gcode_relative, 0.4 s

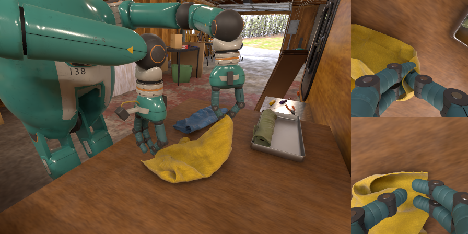R 463 -77 864, -1 0 -100, -97 23 1, 5, tips 0 -11 143, 12 11 145, -12 12 145. L 599 95 922, 14 0 -99, 86 49 12, 0, tips 0 3 144, 12 0 146, -12 -2 146. Base. Camera 725 -394 1138, -47 78 -41, 85 53 3

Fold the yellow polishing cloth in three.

T1 G91 G1 X0.4 Y3.6 Z-14.0 A0.0 B0.0 C-8.1 S17.8
